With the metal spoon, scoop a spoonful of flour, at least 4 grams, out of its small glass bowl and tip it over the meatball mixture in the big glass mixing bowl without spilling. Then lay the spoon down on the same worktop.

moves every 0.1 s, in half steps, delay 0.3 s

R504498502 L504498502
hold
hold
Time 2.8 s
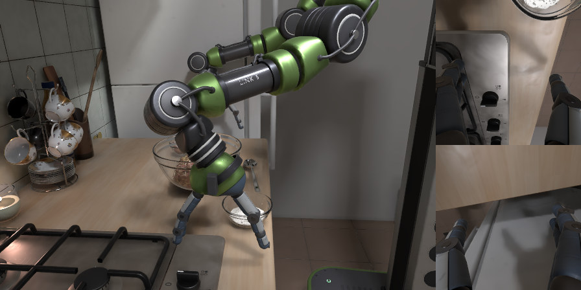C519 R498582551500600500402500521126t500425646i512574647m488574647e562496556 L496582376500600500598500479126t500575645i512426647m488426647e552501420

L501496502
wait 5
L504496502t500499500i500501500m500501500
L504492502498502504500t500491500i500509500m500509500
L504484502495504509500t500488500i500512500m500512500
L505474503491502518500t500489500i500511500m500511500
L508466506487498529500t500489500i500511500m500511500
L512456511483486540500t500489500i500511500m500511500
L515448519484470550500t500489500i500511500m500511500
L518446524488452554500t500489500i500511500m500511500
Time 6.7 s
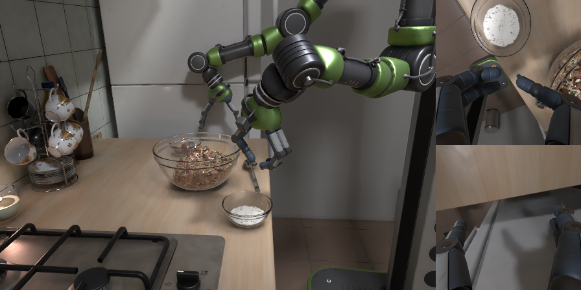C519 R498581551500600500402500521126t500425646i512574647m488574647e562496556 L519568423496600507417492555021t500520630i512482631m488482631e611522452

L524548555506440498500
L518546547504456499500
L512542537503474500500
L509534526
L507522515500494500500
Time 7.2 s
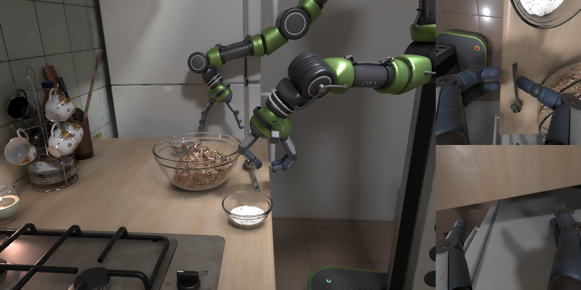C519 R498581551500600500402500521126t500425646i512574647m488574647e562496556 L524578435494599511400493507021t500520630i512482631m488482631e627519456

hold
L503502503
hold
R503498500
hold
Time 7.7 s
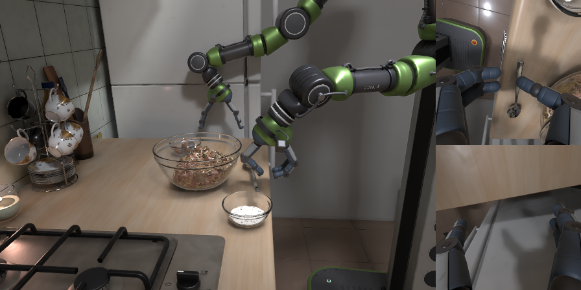C519 R498581551500600500402500521126t500425646i512574647m488574647e562496556 L525583439493599511400493501021t500520630i512482631m488482631e630519455

hold
hold
L503496500
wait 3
L499508506
L495516509
L491522515
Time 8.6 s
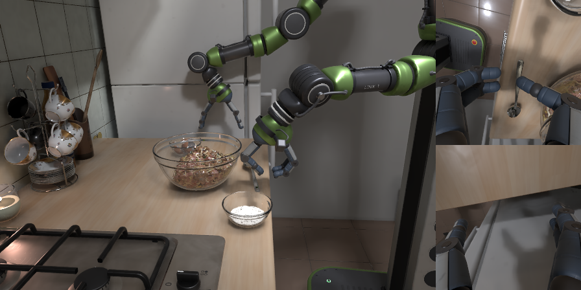C519 R498581551500600500402500521126t500425646i512574647m488574647e562496556 L525582439493599511400493501021t500520630i512482631m488482631e630519455

L490520516
L490518516
L490514516
L491512515500498500500
L490510516
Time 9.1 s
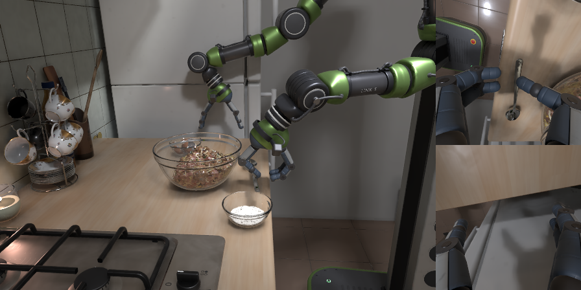C519 R498581551500600500402500521126t500425646i512574647m488574647e562496556 L524586442494599511400493501021t500520630i512482631m488482631e629519454

L489508515
L487506513
L486502511
L486502509
hold
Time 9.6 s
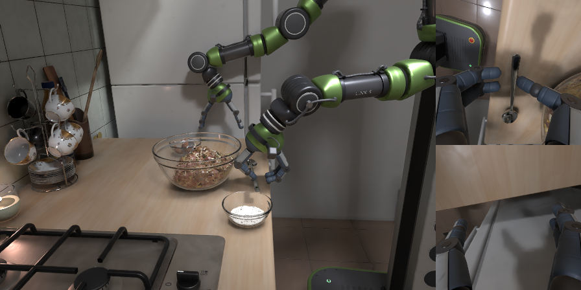C519 R498581551500600500402500521126t500425646i512574647m488574647e562496556 L521588444494599511400494500020t500519630i512482631m488482631e627520452

L495500504
hold
hold
hold
L501500502
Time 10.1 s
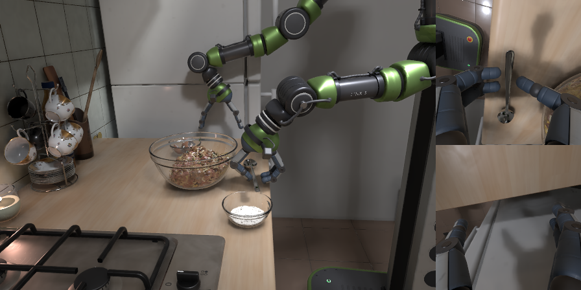C519 R498581551500600500402500521126t500425646i512574647m488574647e562496556 L519589445493599511400493500020t500519630i512482631m488482631e625520451

L501504502
L498508501
L500510500
L500510500
L501510502t500501500
L503512500
L503512500t500501499
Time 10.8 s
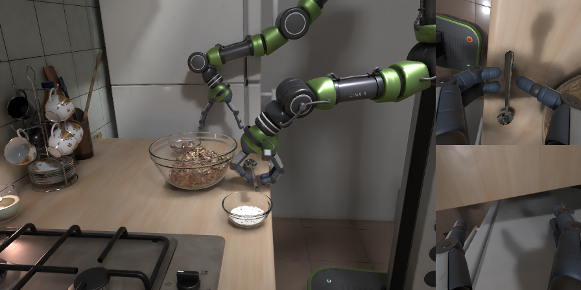C519 R498581551500600500402500521126t500425646i512574647m488574647e562496556 L519590446493599511400493500020t500519630i512482631m488482631e625520451

L503512500
L503510500t500499500
L503498500
hold
hold
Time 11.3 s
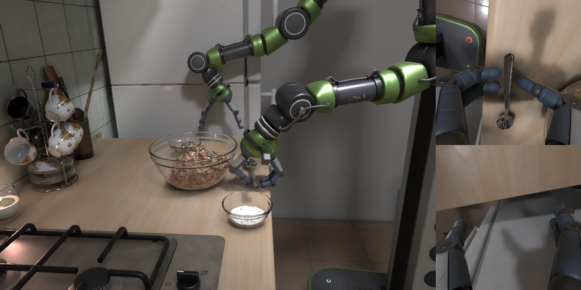C519 R498581551500600500402500521126t500425646i512574647m488574647e562496556 L519592446493599511400493500021t500520629i512482630m488482631e624520451

Li500499501
hold
hold
Lt500497500i500503500m500504500
Lt500495500i500505500m500505500
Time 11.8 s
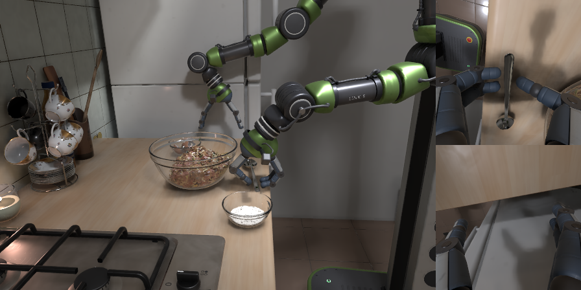C519 R498581551500600500402500521126t500425646i512574647m488574647e562496556 L519592446494599511400494500020t500519629i512482631m488482631e624520451

Lt500495500i500505500m500505500
Lt500495500i500505500m500505500
Lt500495500i500505500m500505500
Lt500495500i500505500m500505500
Lt500495500i500505500m500505500
L503500500t500501500i500501500m500505500
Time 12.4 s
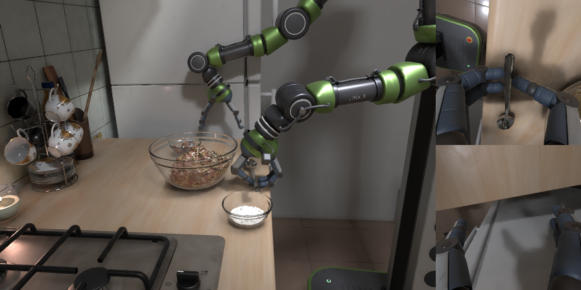C519 R498581551500600500402500521126t500425646i512574647m488574647e562496556 L519592446494599511400494500007t500512629i512488631m488489631e624520451

Lt500499499i500501499m500501499
Lt500496498i500503498m500502498
Lt500496498
Lt500496498m500503498
Lt500495498i500504498
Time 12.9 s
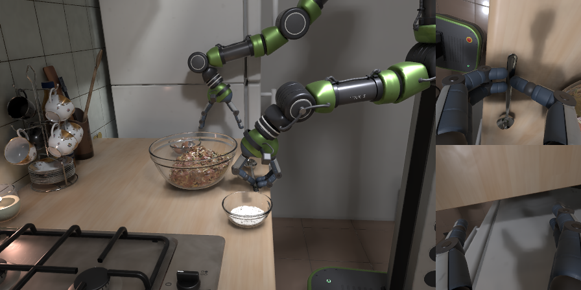C519 R498581551500600500402500521126t500425646i512574647m488574647e562496556 L519592446493599511400493500002t500510629i512490631m488492631e624520451

Lt500495497
Lt500494497i500505497m500504497
hold
hold
hold
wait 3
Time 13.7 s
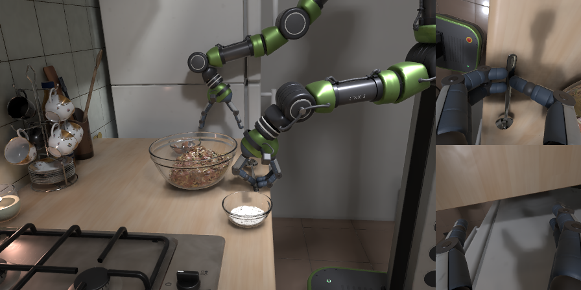C519 R498581551500600500402500521126t500425646i512574647m488574647e562496556 L519592446493599511400493500002t500510629i512490631m488492631e624520451

hold
L501498502
L503494500
L503488500
L503482497
L505478496
L505478493t500496498i500503499m500503499
L505480493
L505484493
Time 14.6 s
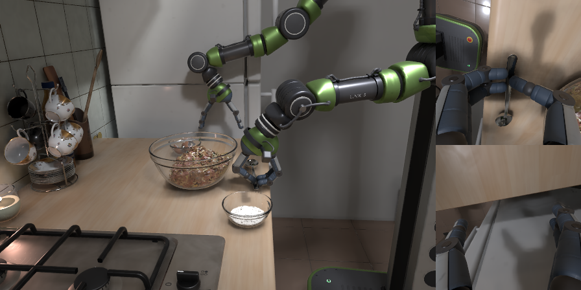C519 R498581551500600500402500521126t500425646i512574647m488574647e562496556 L519590445494599511400494500001t500510629i512491630m488491631e625520451

hold
hold
hold
hold
L501494492
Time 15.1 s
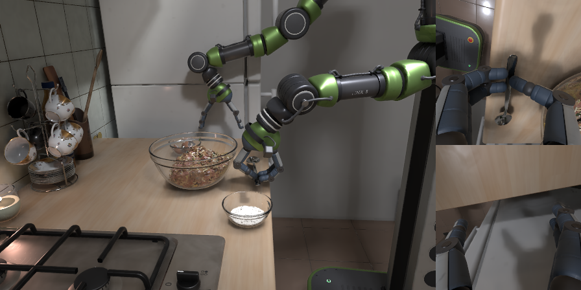C519 R498581551500600500402500521126t500425646i512574647m488574647e562496556 L520587444494599511400494500001t500510629i512491631m488491631e626520452

L499488480
L493476459
L487468443498502501500
L482460427496504501500
L478456417494508502500
L473452411490512503500
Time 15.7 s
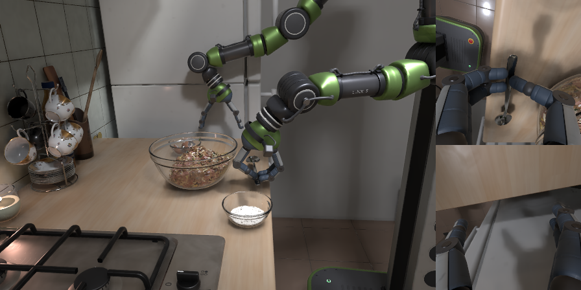C519 R498581551500600500402500521126t500425646i512574647m488574647e562496556 L519585439493599510400493500001t500510629i512491631m488491631e624521453

L472452409487514503500
L470452410483518504500
L470454410481518505500
L470454410479520507500
L469456409479522507500
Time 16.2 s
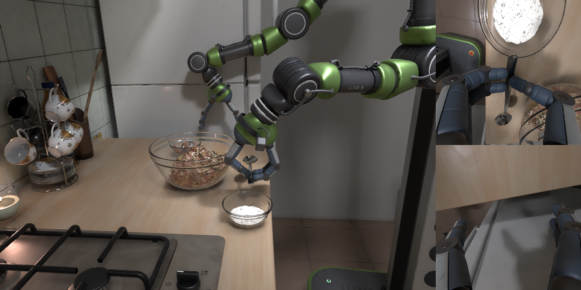C519 R498581551500600500402500521126t500425646i512574647m488574647e562496556 L513576421492600504401492509001t500510629i512491631m488491631e614522453

L469456409479524507500
L468458407479524509500
L466458409479524509500
L466460409479524512500
L466462409479524512500
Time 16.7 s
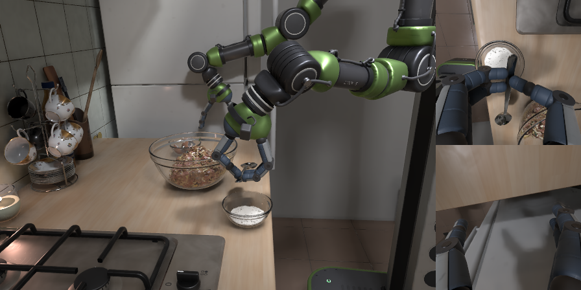C519 R498581551500600500402500521126t500425646i512574647m488574647e562496556 L506567402487599491404489526001t500510629i512491631m488491631e603523448

L468468407480524511500
L470478413484520508500
L472488422486516509500
L480500444
L488510466
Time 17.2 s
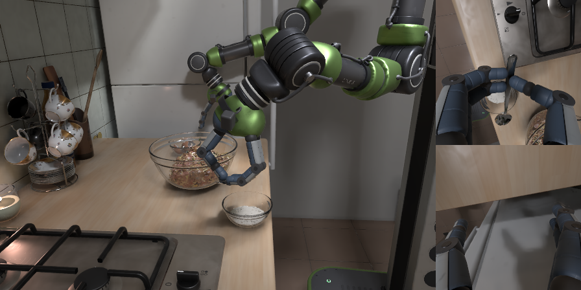C519 R498581551500600500402500521126t500425646i512574647m488574647e562496556 L498560382477595481411487543001t500510629i512491631m488491631e594522440

L496510485
hold
L503500500
hold
hold
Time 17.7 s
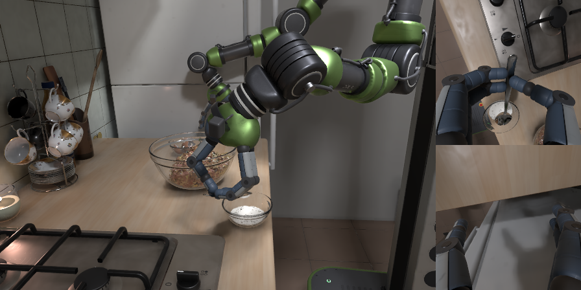C519 R498581551500600500402500521126t500425646i512574647m488574647e562496556 L495562375474594478413487547001t500510629i512491631m488491631e590521435

L503492503494500502500
L504484505487502506500
L507472512475502513500
L510464518465502521500
L513462525456502526500
L513462531453504531500
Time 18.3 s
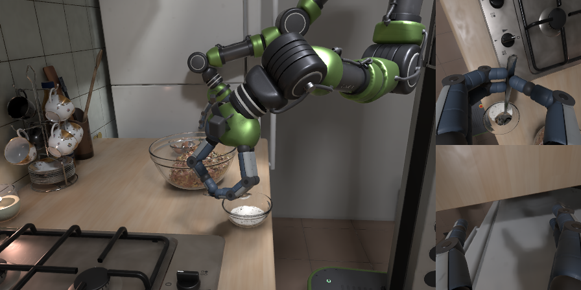C519 R498581551500600500402500521126t500425646i512574647m488574647e562496556 L495560375472593475413487548001t500510629i512491631m488491631e592521438

L515470537453508534500
L515482540454514535500
L512502534464518532500
L509518526478522526500
L503530516494524521500
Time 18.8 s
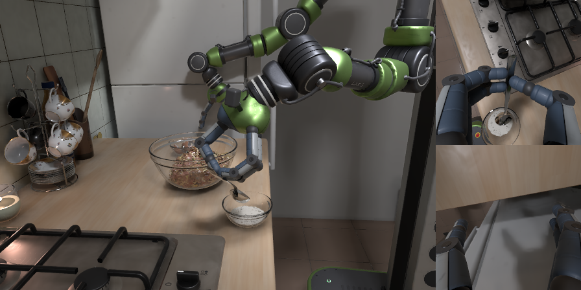C519 R498581551500600500402500521126t500425646i512574647m488574647e562496556 L497553380454574450418486555001t500510629i512491631m488491631e607523451

L498534507506526516500
L494532499517530512500
L489530493526532510500
L488528489535532508500
L489530486539530507500
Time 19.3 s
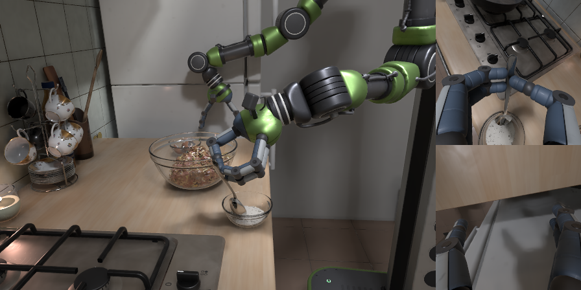C519 R498581551500600500402500521126t500425646i512574647m488574647e562496556 L497558384435560452430479569001t500510629i512491631m488491631e611522454

L490532485541526503500
L493534485543522501500
L494534487543520498500
L495536488543518498500
L498538491543514498500
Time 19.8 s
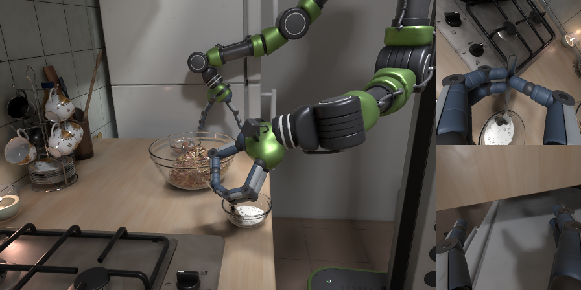C519 R498581551500600500402500521126t500425646i512574647m488574647e562496556 L494565382425564483447458574001t500510629i512491631m488491631e600522442

L505538493542512497500
L512536495539510497500
L517530496535506495500
L525522495525502492500
L531514493514498486500
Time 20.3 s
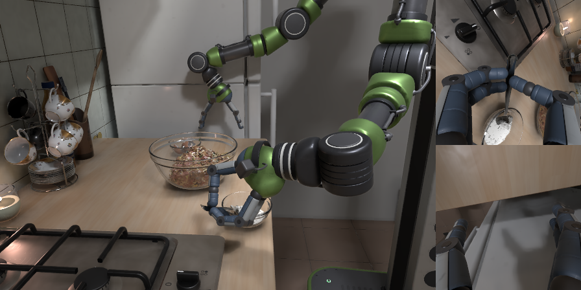C519 R498581551500600500402500521126t500425646i512574647m488574647e562496556 L493573381426566511454438564001t500510629i512491631m488492631e590519428

L531508490504492476500
L527502488495486465500
L520498489490482459500
L516494492487482456500
L511490494486482455500
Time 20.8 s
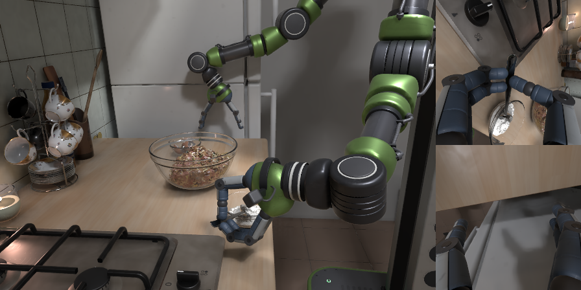C519 R498581551500600500402500521126t500425646i512574647m488574647e562496556 L498577379432570520448434554001t500510629i512491631m488491631e590519427

L508488494485482453500
L505488496485482453500
L503486497485482453500
L499482498487484453500
L494476499492486455500
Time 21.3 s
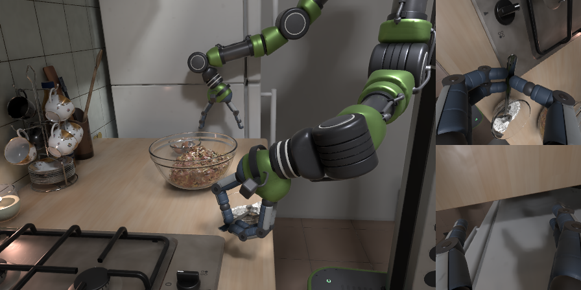C519 R498581551500600500402500521126t500425646i512574647m488574647e562496556 L501577377456590506424460551001t500510629i512491631m488491631e592520432

L490472503496488464500
L488472505498492476500
L491478505500496487500
hold
hold
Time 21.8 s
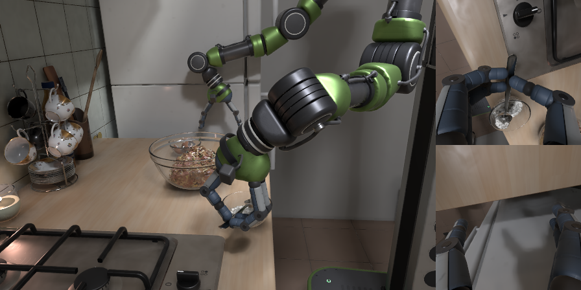C519 R498581551500600500402500521126t500425646i512574647m488574647e562496556 L500574376485599496411489544001t500510629i512491631m488491631e586519431

hold
L503498500
hold
hold
L498496501499502506500
